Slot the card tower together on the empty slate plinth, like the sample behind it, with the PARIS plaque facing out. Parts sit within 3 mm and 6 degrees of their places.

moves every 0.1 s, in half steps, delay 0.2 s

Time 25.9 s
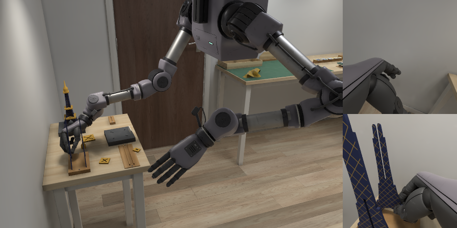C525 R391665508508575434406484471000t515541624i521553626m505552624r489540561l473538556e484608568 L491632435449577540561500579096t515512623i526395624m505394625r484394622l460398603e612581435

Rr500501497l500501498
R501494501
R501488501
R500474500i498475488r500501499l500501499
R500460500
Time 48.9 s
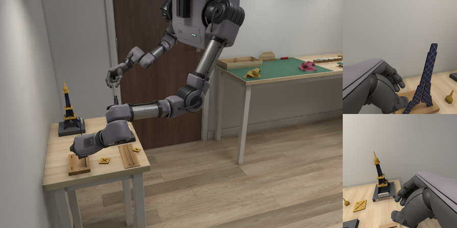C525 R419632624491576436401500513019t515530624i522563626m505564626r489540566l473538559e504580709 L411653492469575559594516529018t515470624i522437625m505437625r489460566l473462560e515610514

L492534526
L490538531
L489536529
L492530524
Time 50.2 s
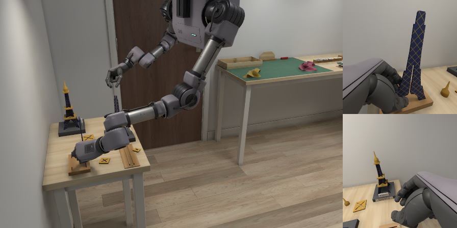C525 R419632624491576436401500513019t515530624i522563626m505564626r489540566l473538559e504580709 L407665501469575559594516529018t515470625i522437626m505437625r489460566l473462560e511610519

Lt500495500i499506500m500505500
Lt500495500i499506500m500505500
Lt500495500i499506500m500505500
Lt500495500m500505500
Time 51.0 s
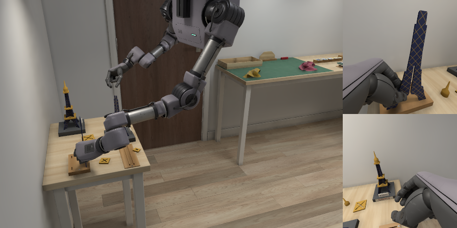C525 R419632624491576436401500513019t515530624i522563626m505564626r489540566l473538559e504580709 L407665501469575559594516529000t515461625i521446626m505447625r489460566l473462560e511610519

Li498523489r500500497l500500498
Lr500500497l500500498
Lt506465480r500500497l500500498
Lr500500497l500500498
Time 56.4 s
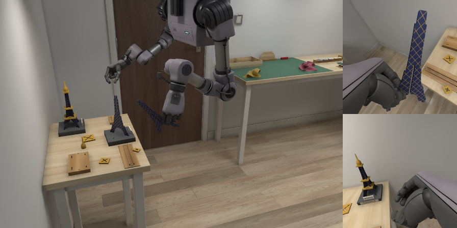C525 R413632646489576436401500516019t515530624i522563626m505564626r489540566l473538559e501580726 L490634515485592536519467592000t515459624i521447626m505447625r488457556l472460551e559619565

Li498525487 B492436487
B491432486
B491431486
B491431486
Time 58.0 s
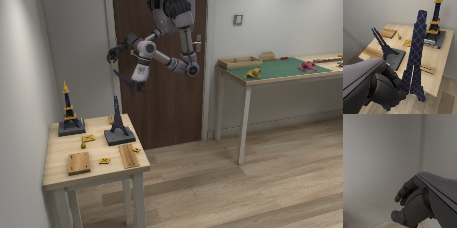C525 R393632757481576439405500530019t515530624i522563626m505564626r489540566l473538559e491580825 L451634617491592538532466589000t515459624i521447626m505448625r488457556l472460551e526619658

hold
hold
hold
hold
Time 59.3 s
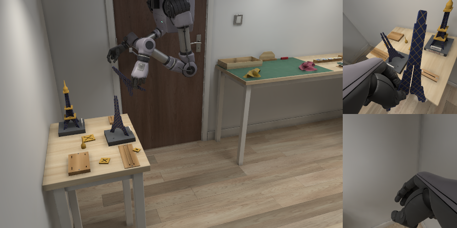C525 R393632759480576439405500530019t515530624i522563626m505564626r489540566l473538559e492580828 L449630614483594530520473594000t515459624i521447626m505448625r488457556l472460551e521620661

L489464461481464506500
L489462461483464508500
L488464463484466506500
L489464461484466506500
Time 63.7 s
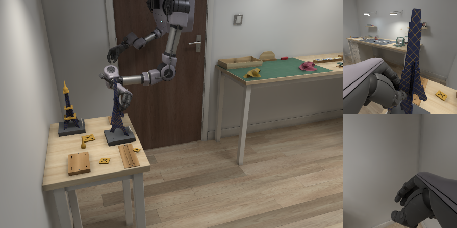C525 R393632759480576439405500530019t515530624i522563626m505564626r489540566l473538559e492580828 L435644567485575436409515539000t515459624i521447626m505448625r488457556l472460551e491619642

hold
hold
hold
L500502500
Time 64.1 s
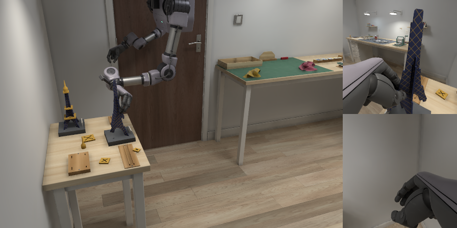C525 R393632759480576439405500530019t515530624i522563626m505564626r489540566l473538559e492580828 L435645567485575436409515539000t515459624i521447626m505448625r488457556l472460551e491619642

L500504500501500499500
L500508500
L500512500503498497500
L500516500
L500518500
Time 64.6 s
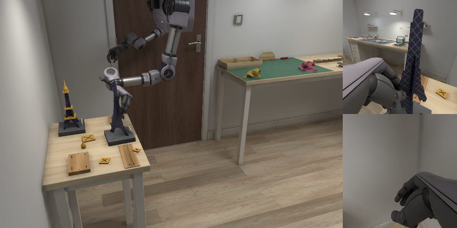C525 R393632759480576439405500530019t515530624i522563626m505564626r489540566l473538559e492580828 L435646567486576437409516539000t515459624i521447626m505448625r488457556l472460551e491619642

L500522500
L500528503
L499530501
L500534500
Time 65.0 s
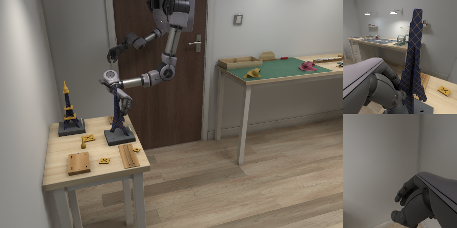C525 R393632759480576439405500530019t515530624i522563626m505564626r489540566l473538559e492580828 L435651567487577437409516538000t515459624i521447626m505448625r488457556l472460551e490619642

L500534500
L500532500
L500526500
L500516500
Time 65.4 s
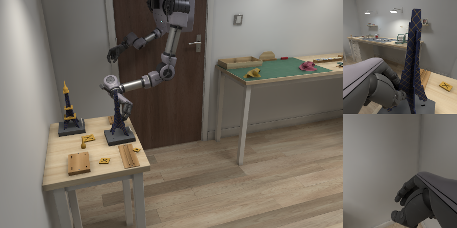C525 R393632759480576439405500530019t515530624i522563626m505564626r489540566l473538559e492580828 L435657567487576437409516538000t515459624i521447626m505448625r488457556l472460551e490619642

L500508500
hold
hold
hold
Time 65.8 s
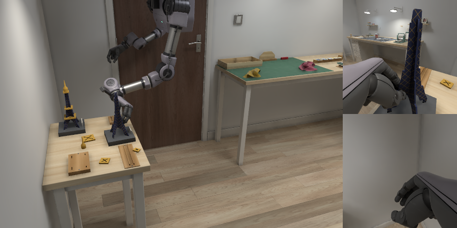C525 R393632759480576439405500530019t515530624i522563626m505564626r489540566l473538559e492580828 L435660567487577437409516538000t515459624i521447626m505448625r488457556l472460551e489619642

hold
L499502499501498499500
L499504499
L499506499
L500506500
L500506500
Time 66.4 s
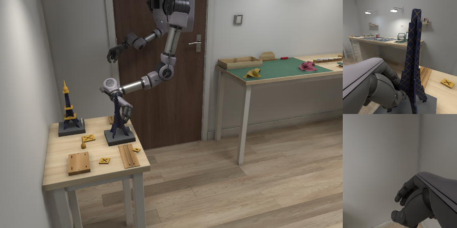C525 R393632759480576439405500530019t515530624i522563626m505564626r489540566l473538559e492580828 L435661567488577437409516538000t515459624i521447626m505448625r488457556l472460551e489619642

hold
hold
hold
hold
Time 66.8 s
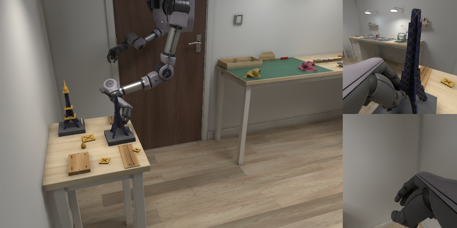C525 R393632759480576439405500530019t515530624i522563626m505564626r489540566l473538559e492580828 L435662567488577437409516538000t515459624i521447626m505448625r488457556l472460551e489619642

L500504500501500499500
L499510499504500499500
L499512499
L499510499
L499508499t506467482i498528484
L499506499
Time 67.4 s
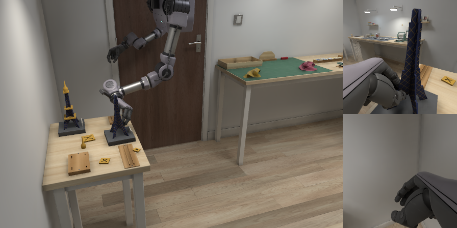C525 R393632759480576439405500530019t515530624i522563626m505564626r489540566l473538559e492580828 L435663567488578439409516538000t515459624i521447626m505448625r488457556l472460551e488619641

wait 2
Lt502482493i499515494m500507497
L499504499t499500500i500501500m500501500
L499502499t500501500i500499500m500499500
L499500499
Lt500500499i500500499m500499499
L500498500t500501499i500500499
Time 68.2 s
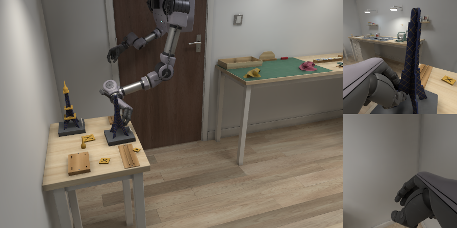C525 R393632759480576439405500530019t515530624i522563626m505564626r489540566l473538559e492580828 L435664567488578439409516538000t515461624i521446626m505446625r488457556l472460551e488619641

Lt500504500i500496500m500495500
Lt500510500i501489499m500491500r500502505l500501504
Lt500508501i501491500r500501505l501502505
Lt500504501i500495500r500501505l501502506
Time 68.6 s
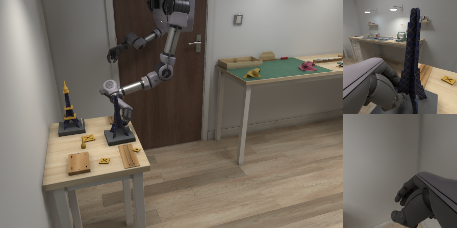C525 R393632759480576439405500530019t515530624i522563626m505564626r489540566l473538559e492580828 L434664567488578439409516538003t515462623i521444626m505444625r488457556l472460551e488619641

Lr500501505l500501504
L503492506i500501500r500501505l500501503
L506482513
L513468526l500500501
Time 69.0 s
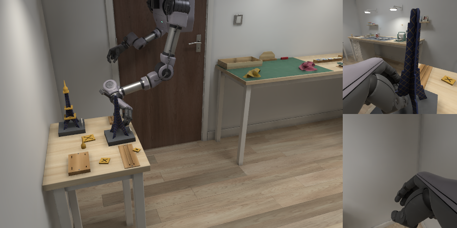C525 R393632759480577439405500530019t515530624i522563626m505564626r489540566l473538559e492580828 L434663567488578439409516538019t515470625i522435626m505436625r489459562l473462558e488619641

L517456536
L518452541
L516452539
L513464529
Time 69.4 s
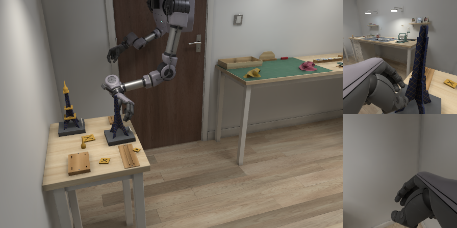C525 R393632759480576439405500530019t515530624i522563626m505564626r489540566l473538559e492580828 L437657572488578439409516538018t515469625i522436625m505436625r489460566l473462559e492620646

L509478519
L504490507
hold
hold
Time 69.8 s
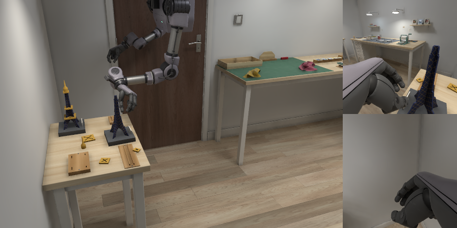C525 R393632759480577439405500530019t515530624i522563626m505564626r489540566l473538559e492580828 L440649579488578439409516538018t515469625i522436625m505436625r489460566l473462559e495620651

hold
L500500500
Lt500505501i500494502m500504498
Lt500517502i502481503m500515486
Lt500532501i503468501m500522467
Lt500536497i503467497m500513460
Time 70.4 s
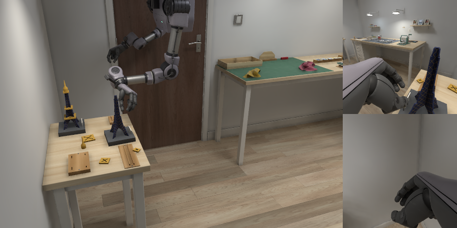C525 R393632759480576439405500530019t515530624i522563626m505564626r489540566l473538559e492580828 L440648579488578439409516538019t515470625i522435626m505437624r489460566l473462559e495620652

Lt500526496m500505470
Lm500501485
Lm500501494
Lm500499495
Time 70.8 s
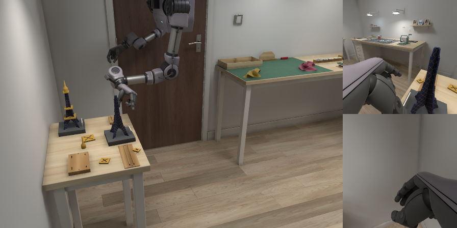C525 R393632759480576439405500530019t515530624i522563626m505564626r489540566l473538559e492580828 L440648579488578439409516538065t515507624i526398626m505457582r489460566l473462559e495620652

hold
hold
L501492499t501499500i500502500
L500480497500502500500t500496501i499505500
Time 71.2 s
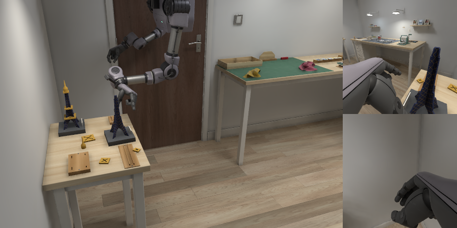C525 R393632759480576439405500530019t515530624i522563626m505564626r489540566l473538559e492580828 L440648579488578439409516538070t515512623i526397625m505456574r489460566l473462559e495620652

L500462494501506501500t500492501i499508500
L502444493503508500500t500490501i499507499
L505422490504510502500t500489500
L505408487506512500500t500490496i499505497
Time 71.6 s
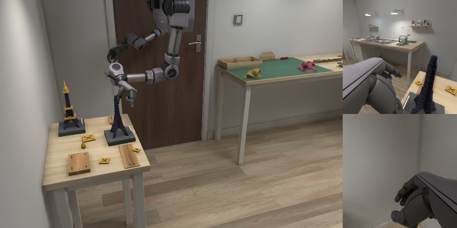C525 R393632759480576439405500530019t515530624i522563626m505564626r489540566l473538559e492580828 L440642578486579440410515541060t515506624i525406627m505456574r489460566l473462559e496621651

L504402486506512500500t500492495i500504497
L501400486506514500500t500495495i500506494
L488416489506516500500t500496500i500505500
L475436493508520500500t501485499i499515498m500500498r500500498l500500498
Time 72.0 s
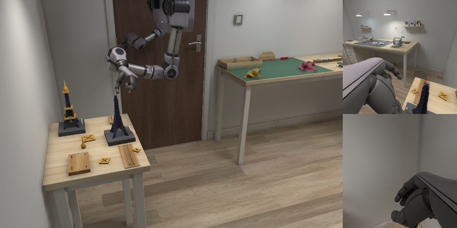C525 R393632759480576439405500530019t515530624i522563626m505564626r489540566l473538559e492580828 L441622576480581445414513549043t515493620i524413623m505456574r489460566l473462559e495620648

L456464499510524502500t500499498i500501498m500501500r500501500l500500501
L439488504510526502500t500492498i499507497m500500499r500500499l500500499
L423512508511530501500t501485497i499514496m500500497r500500497l500500498
L412528510514532501500t500506499i501495499m500500501r500500501l500500501
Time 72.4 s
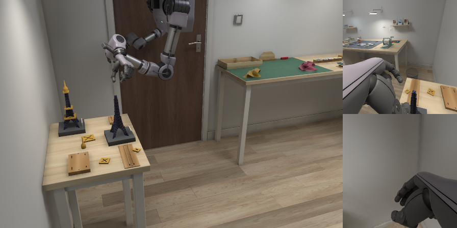C525 R393632759480576439405500530019t515530624i522563626m505564626r489540566l473538559e492580828 L433611575471584455423508564031t516485619i523422620m505457573r489460565l473462559e488619644

L412538507514532501500t500505501i501496500m500500501r500500501l500500501
L419546503513528502500t500498501i500502499m500500499r500500499l500500499
L432560497510522502500t501484497i499515495m500500497r500500497
L447570489507516502500t500488497i499511497m500500497r500500497l500500497
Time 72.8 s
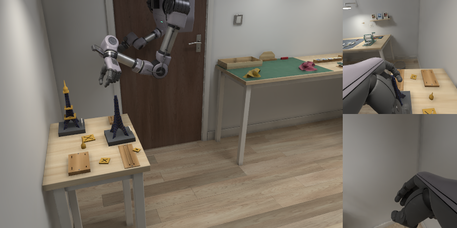C525 R393632759480576439405500530019t515530624i522563626m505564626r489540566l473538559e492580828 L415617577463588471440501580030t516485619i523423619m505457573r489460565l473462559e480617645

L464584478504512502500t501494498m500500497r500500497l500500498
L479592471t498507499i500497501m500500504r500500504l500500503
L487600468501502501500t499492492i499508494
L489604467t499494492i499506494
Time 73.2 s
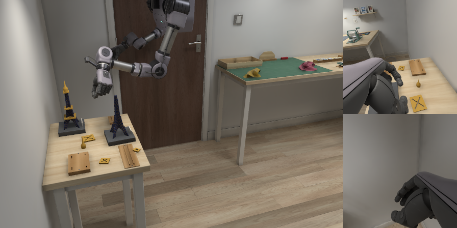C525 R393632759480576439405500530019t515530624i522563626m505564626r489540566l473538559e492580828 L405631575460589479448497586010t516471617i522436616m505456570r489460561l473462556e479616643

L490602466t500497494i500501495
L492594467t501506498i501493499
L493582471t500510500i501490500
L495566477t500511500i501489500
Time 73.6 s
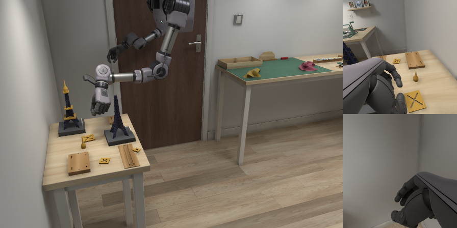C525 R393632759480577439405500530019t515530624i522563626m505564626r489540566l473538559e492580828 L401654568459589480449496586005t515468609i522439610m505457574r489460566l473462560e481616638

L499544484t500511501i501489500
L500526492t500511503i501489503
L499510496t500511507i501489508
L499504499t500507506
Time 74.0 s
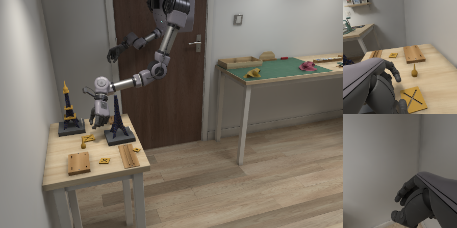C525 R393632759480576439405500530019t515530624i522563626m505564626r489540566l473538559e492580828 L400667563459589480449496586025t515481609i523425610m505457574r489460566l473462560e478615634

hold
Lt500502502
L500502500
L497508500
L492516497
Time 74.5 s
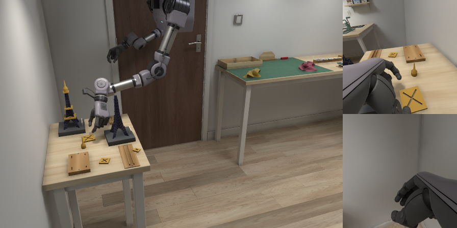C525 R393632759480576439405500530019t515530624i522563626m505564626r489540566l473538559e492580828 L400667563459589480449496586039t515491616i524416618m505457574r489460566l473462560e478614634

L486530494
L482540489
L483540491500498500500
L486532494
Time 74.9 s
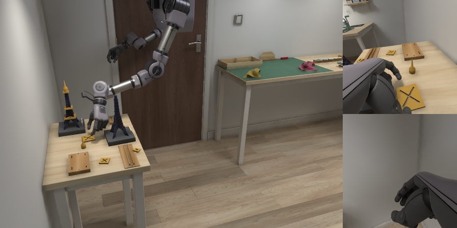C525 R393632759480577439405500530019t515530624i522563626m505564626r489540566l473538559e492580828 L398672562459589480449496586040t515491617i524416618m505457574r489460566l473462560e475613633

L489520497
L494512497
hold
hold
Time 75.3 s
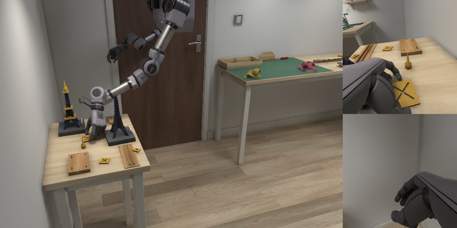C525 R393632759480576439405500530019t515530624i522563626m505564626r489540566l473538559e492580828 L395678561459589479448496586040t515491617i524416618m505457574r489460566l473462560e469610631

L501502501
hold
Lt500497498i500502498
L500502500t500494493i500505493
L500504500i500505493
L496504498501500501500t500496494i500505494
